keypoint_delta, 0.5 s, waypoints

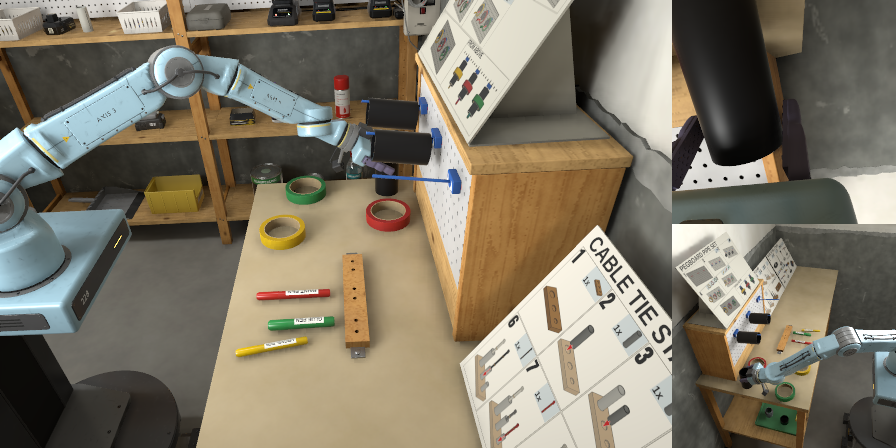R 93 562 1085, 86 50 1, -1 0 100, 72. Camera 643, -3 57 82, 100 5 0

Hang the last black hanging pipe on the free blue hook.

R501500497499500525500499476
